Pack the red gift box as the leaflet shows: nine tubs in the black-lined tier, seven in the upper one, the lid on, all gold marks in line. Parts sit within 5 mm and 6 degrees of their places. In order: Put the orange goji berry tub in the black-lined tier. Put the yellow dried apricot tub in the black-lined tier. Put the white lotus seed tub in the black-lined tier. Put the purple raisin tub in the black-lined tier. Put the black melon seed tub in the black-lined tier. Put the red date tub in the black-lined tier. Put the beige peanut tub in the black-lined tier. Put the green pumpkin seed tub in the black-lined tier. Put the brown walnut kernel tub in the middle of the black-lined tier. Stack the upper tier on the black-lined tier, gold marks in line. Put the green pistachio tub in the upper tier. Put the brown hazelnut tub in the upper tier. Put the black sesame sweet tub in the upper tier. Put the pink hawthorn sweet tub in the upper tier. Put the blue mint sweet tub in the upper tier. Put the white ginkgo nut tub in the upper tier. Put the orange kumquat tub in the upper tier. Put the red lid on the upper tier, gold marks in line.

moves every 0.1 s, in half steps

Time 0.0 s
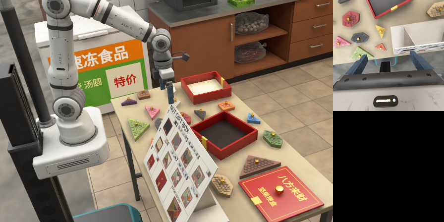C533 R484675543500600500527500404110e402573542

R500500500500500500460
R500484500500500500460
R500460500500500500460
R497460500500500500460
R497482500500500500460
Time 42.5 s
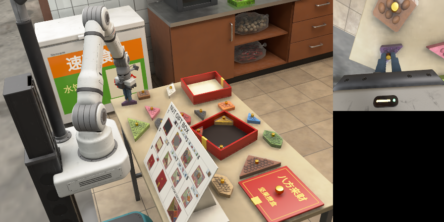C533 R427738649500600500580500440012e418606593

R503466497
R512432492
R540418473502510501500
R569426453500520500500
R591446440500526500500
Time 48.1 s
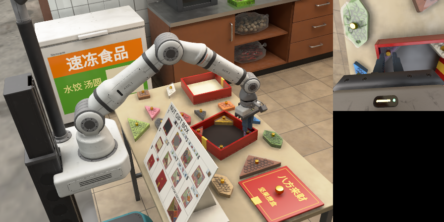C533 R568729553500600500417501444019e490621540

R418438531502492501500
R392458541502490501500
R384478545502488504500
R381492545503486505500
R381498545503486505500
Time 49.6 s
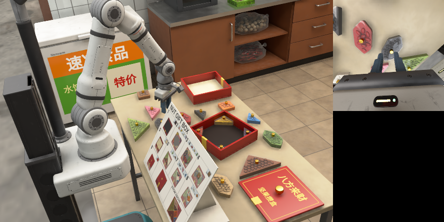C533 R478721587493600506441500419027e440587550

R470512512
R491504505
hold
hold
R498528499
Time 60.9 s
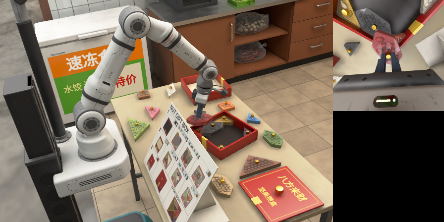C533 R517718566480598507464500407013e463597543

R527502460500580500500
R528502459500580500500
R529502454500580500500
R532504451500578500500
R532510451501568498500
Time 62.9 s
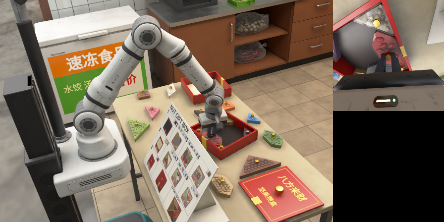C533 R528734549494598520403499476013e474603532

R496516502
R496510502
R499506502
hold
hold
R500502500500500500510
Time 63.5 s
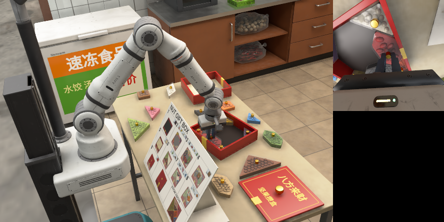C533 R527736550494598520403499476013e475604532

R500502500500500500506
hold
hold
R500482500
R500452497
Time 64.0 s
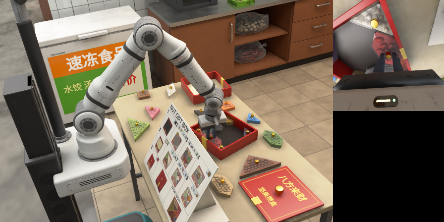C533 R527735550494598520403499476019e475604532

R503434474503492500508
R508436437504478501500
R512452404507466504500
R514472388509458505500
R514488382509454505500
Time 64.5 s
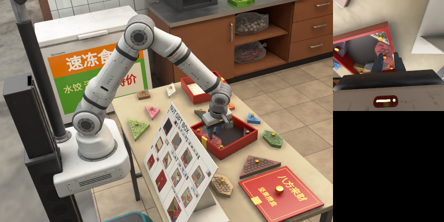C533 R530721531488596524411500454027e470600522

R513496379508450506500
R512500378509448508500
R513500379508450509500
R513502379505454509500
R514506382504458508500
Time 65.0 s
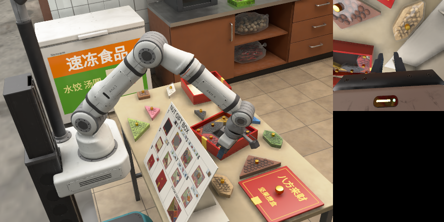C533 R533720498470593522441500419027e479610506

R511512401503466505500
R508516427502478504500
R505514455500488503500
R502508481
hold
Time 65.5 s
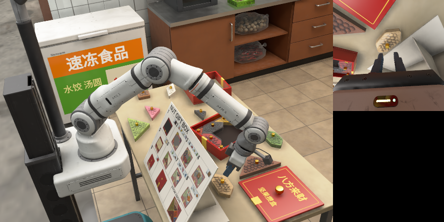C533 R535723481463591519457501410027e484618497

hold
hold
R494526508498500499500
R485550516
R482556516
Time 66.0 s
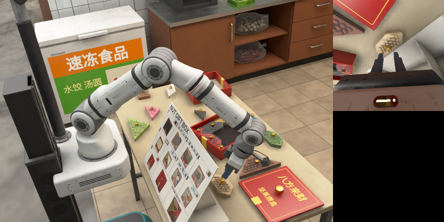C533 R533729483464591518457500410027e485619498

R481550510
R484538507
R491524505
R496512502
hold
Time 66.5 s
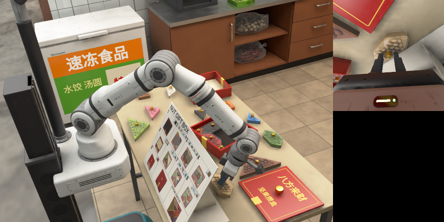C533 R530738485464591518457500410027e487622498

hold
R500498500499498502473
hold
R500500500500500500500
hold
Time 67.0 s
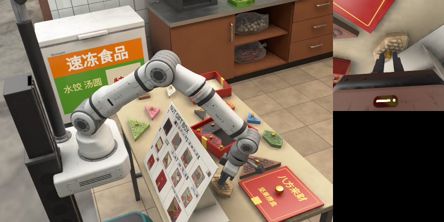C533 R530738485463591517457500410016e487622498

hold
hold
hold
hold
R502466504
R504434514
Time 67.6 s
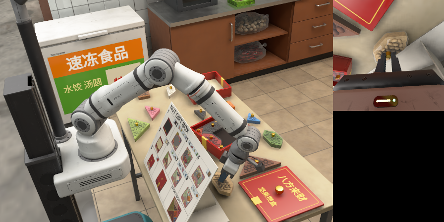C533 R531733485463591517457500410013e486620498

R512418546500498500500
R521424579500494500500
R529444604500490500500
R532466616500490500500
R534482620500488500500
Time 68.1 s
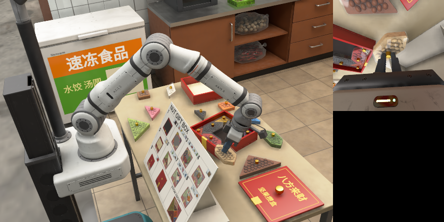C533 R537718510462592514464499407013e483612512

R535490622503488500500
R535496622503488500500
R535498622501488498500
R534500623501486498500
R534502620501488498500
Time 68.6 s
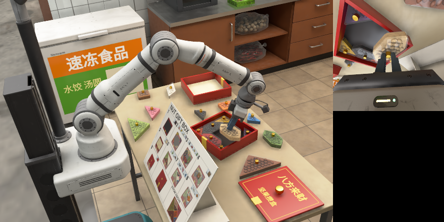C533 R547717543461592509476500403013e488617530

R533504617502490501500
R533506612500490500500
R525512590501492498500
R516516562
R509510530
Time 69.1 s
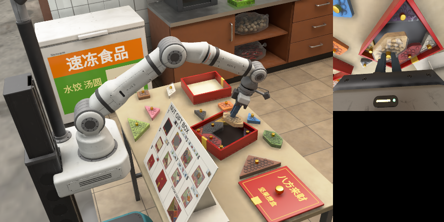C533 R554720567461592507482500402013e493628544

R504502508500500500500
hold
hold
hold
hold
R500512500
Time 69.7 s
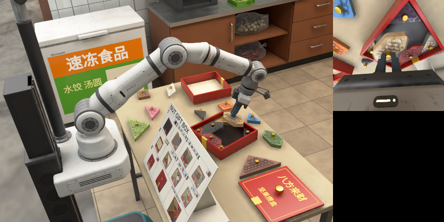C533 R554720567461592507482500402013e494629544

R501524498499502502500
R501530498
R500528500
R500530500
R500532500
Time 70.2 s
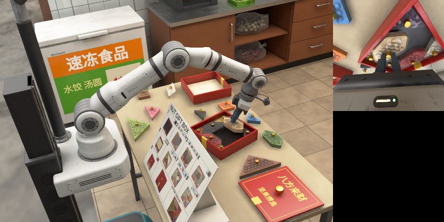C533 R554729567460591507482499402013e496633545

R500530500
R500526500
R499522502
R499516504
R500508503
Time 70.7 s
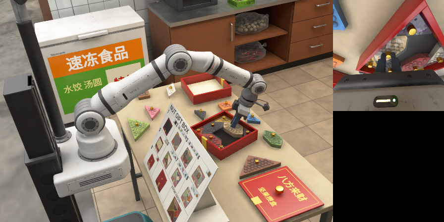C533 R554735567460591507482499402013e498637545

R502504501
R500502500
hold
hold
R500502500500500500510
R500502500500500500506
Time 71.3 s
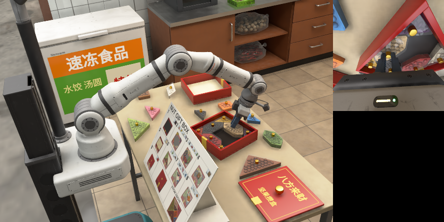C533 R554736567460591507482500402017e498638546

hold
hold
R498484499
R500456500
R519434492498506490508
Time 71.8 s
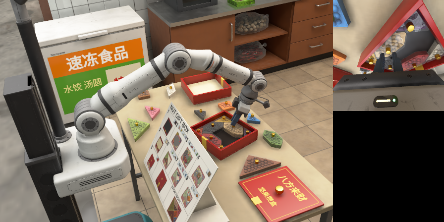C533 R555730567461592507481499402019e497635545

R552428478495514475500
R584444460490522458500
R606470449485528449500
R613490447482530449500
R613500447481530451500
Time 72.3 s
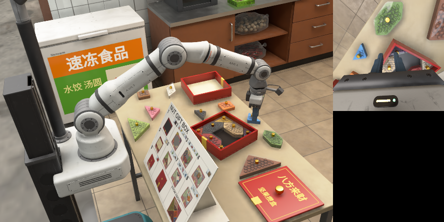C533 R580720556501600499459500409027e494628541

R595508453482524459500
R569514466486514473500
R540516479491508485500
R518510491
hold
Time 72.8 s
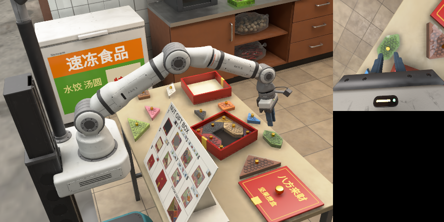C533 R593723549517598490450500414027e497633540

hold
hold
hold
R504528498
R508554496500502500500
R511564496
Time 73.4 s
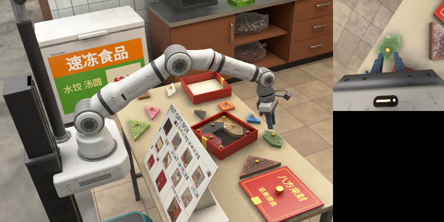C533 R594728549517598489449500414027e498637541

R509554495501502498500
R507540495
R505526497
R501512498
hold
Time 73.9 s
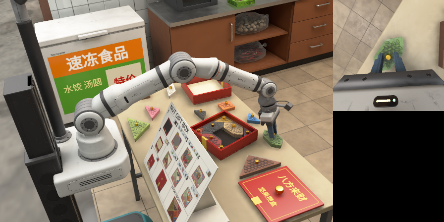C533 R596738548518598490448500414027e501643540

hold
R500500500500500500473
hold
hold
hold
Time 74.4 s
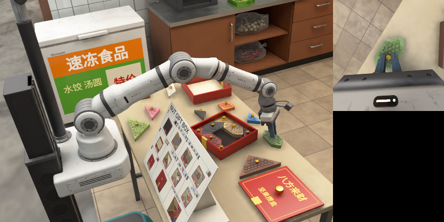C533 R596738548518598490448500414013e501643540

hold
hold
R500470500
R497438500
R483410499500508500500
R465404495500522500500
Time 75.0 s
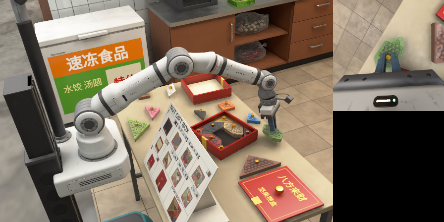C533 R594727548518598489446501416013e498636540

R441420493499544502500
R421448492499564502500
R414474492500574500500
R414488492500576500500
R417498491500576503500
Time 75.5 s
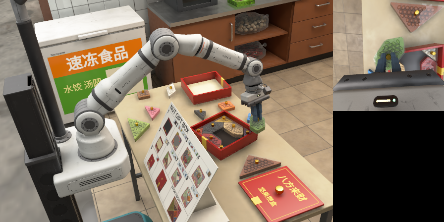C533 R575714546510598481409501458012e486617541

R417504494500574503500
R413510493502574501500
R413516493500570500500
R434526495499554502500
R460534498500536503500
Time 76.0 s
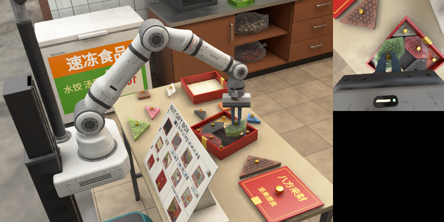C533 R553718544496598479402501520012e479609540

R480524499502518501500
R493508499500506500500
hold
hold
hold
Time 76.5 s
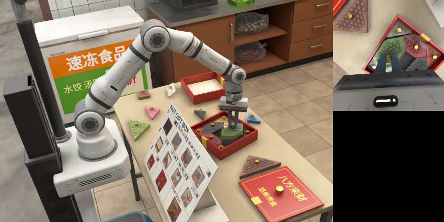C533 R551721544494598480404500528012e480610540

hold
R500508497
R501520498
R501528498
R501528498
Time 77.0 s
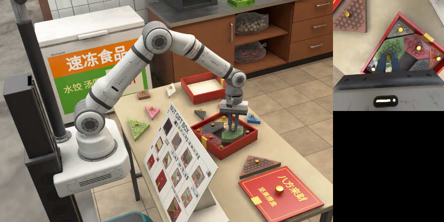C533 R551726544494598480404500528012e481612540

R500530497
R498532499
R500530500
R500526500
R501522498
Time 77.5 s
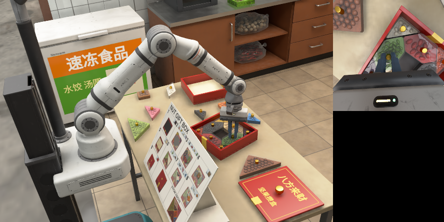C533 R551734543494598480404500528012e485616541

R501516498
R500510500
R500504500
hold
R500500500
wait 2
R500500500500500500510
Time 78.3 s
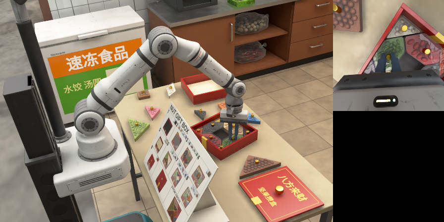C533 R551736543494598480404500528012e486617541

R500500500500500500506
hold
R500500500
R499482502
R496448505500498500500
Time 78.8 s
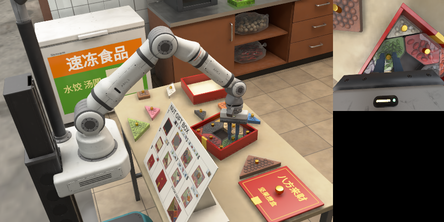C533 R551736543494598480404500528018e485616541

R478428524501488498508
R452432556503474500500
R431450581503462500500
R421472593503456500500
R416488597504452501500
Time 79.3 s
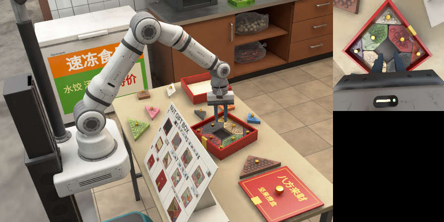C533 R538720559500598481400501502027e470603547

R416496600506446502500
R416500600506442502500
R415500601506440502500
R415500601505438504500
R415500601505434504500
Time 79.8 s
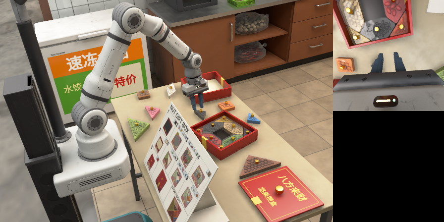C533 R515720586507599487414500450027e455596557

R415500601506432505500
R414500603506432505500
R414502603505432507500
R412502601503432505500
R414500600502434507500
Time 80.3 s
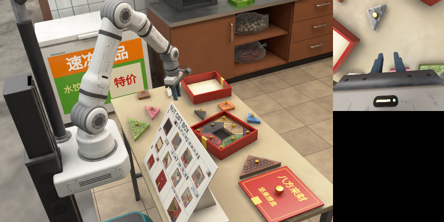C533 R492720614509600496461500408027e444595566

R414500600502434507500
R412502601502436507500
R412502601502440507500
R412500601501442506500
R414500600499444507500
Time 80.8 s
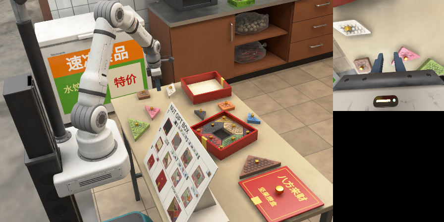C533 R468720641504600500518500402027e435599579

R414502600498450506500
R414506595499456504500
R425510583500464503500
R444516565500474503500
R467516540500484503500
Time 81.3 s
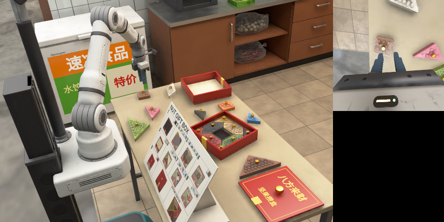C533 R448722664501600499553499415026e427608592

R486508517
hold
hold
hold
hold
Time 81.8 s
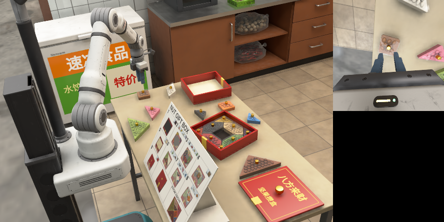C533 R446723666500600500556500417026e427609594

R501528498
R501556498
R501564498
R500554500
R500540500
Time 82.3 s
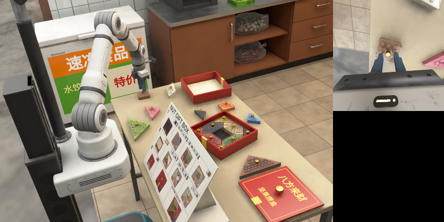C533 R446736666500600500556500417026e428614599

R500528500
R500512500
hold
R500500500500502500500
R500500500500502500473
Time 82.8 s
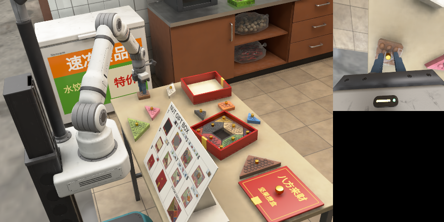C533 R446739666500600500555500416026e428616600

hold
hold
hold
hold
hold
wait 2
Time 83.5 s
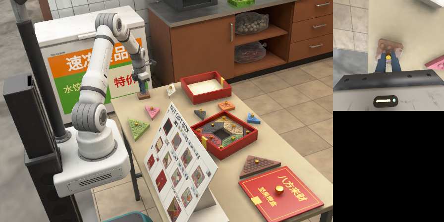C533 R446739666500600500555500416012e428616600

R503464497
R509430489
R533418463500498500500
R557426436500494500500
R574446419500492500500
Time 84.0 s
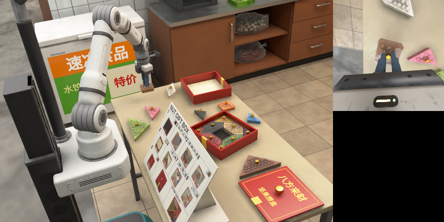C533 R453723658500600500557500418012e430606590

R580466408500492500500
R586482405498492499500
R588490404498492499500
R587496403498490499500
R587500403498490499500
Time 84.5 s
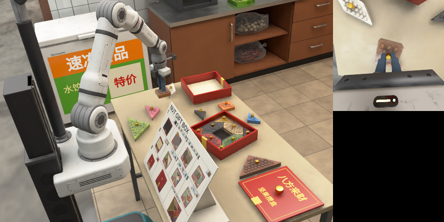C533 R478718630500600500564500423012e439597574

R587500403498490499500
R587500403500488500500
R587500403500488500500
R588500401498490499500
R588500401498490499500
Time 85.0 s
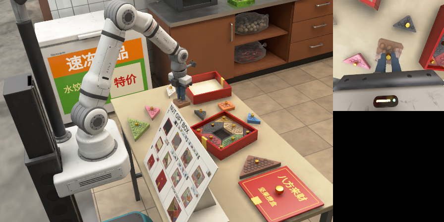C533 R501718604499600501571501430012e449595561

R587500403498488499500
R587500403498488499500
R587500403498490499500
R590500403498492499500
R590502403498492499500
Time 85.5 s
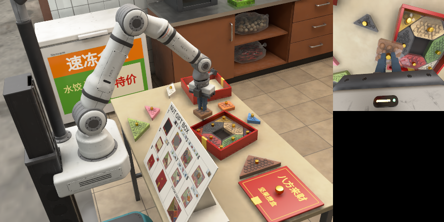C533 R524718577499600500578501437012e460597550

R587504406498492499500
R582508409498492499500
R565512427498494499500
R547516448
R524512473500498497500
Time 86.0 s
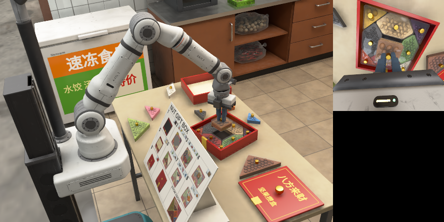C533 R541721558499600500581500441012e472603541

hold
R500498500500500500500
hold
hold
R500512500
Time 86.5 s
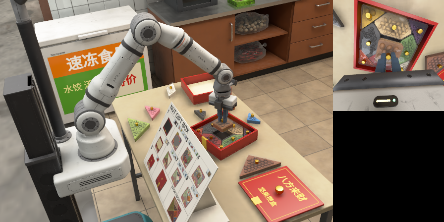C533 R542722558500600500581500441012e472603541

R498524499
R500530500
R500528500
R498530499
R500532500
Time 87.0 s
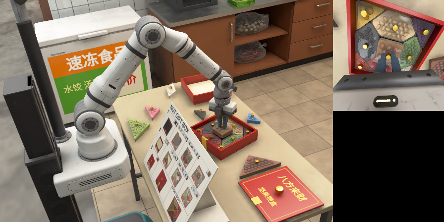C533 R542729558500600500581500441012e476607542

R500530500
R500526500
R498520499
R498516499
R500510500
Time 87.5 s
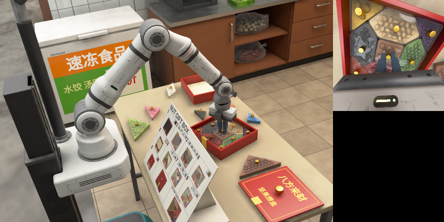C533 R542736557500600500581500441012e479610542

R500506500
hold
hold
R500502500500502500510
R500502500500502500506
R499502502500500500500
